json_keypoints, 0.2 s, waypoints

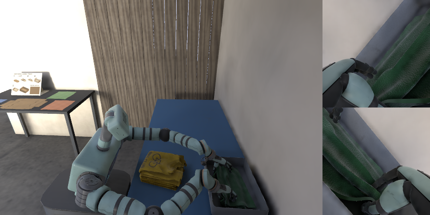R 774 -100 27, 19 0 -98, 98 6 19, 36, tips 14 20 106, 17 65 107, 4 73 106. L 794 89 33, 20 0 -98, -98 7 -20, 80, tips 13 7 104, 18 -86 105, 4 -86 105. Base. Camera 523 -778 848, -9 90 -42, 100 9 -2
{"right": {"points": [751.1, -99.7, 145.2, 746.3, -101.6, 22.0, 801.3, -98.1, 32.6], "thumb": [13.6, 20.0, 106.3], "index": [17.0, 64.9, 107.0], "middle": [3.6, 72.5, 105.6]}, "left": {"points": [770.4, 89.4, 150.8, 745.0, 92.9, 23.2, 843.2, 85.5, 43.0], "thumb": [12.8, 7.3, 104.2], "index": [17.6, -85.7, 105.2], "middle": [3.8, -85.8, 105.2]}, "base": [0.0, 0.0, 0.000]}

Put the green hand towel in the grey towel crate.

{"right": {"points": [753.7, -99.4, 146.6, 764.6, -100.3, 26.4, 788.3, -98.8, 31.0], "thumb": [13.6, 31.2, 102.7], "index": [17.0, 48.5, 104.0], "middle": [3.6, 50.1, 104.6]}, "left": {"points": [770.8, 89.1, 151.9, 745.3, 92.6, 24.4, 843.6, 85.2, 44.1], "thumb": [12.7, 7.8, 104.4], "index": [17.8, -85.6, 105.1], "middle": [3.6, -86.5, 105.1]}, "base": [0.0, -0.1, 0.000]}
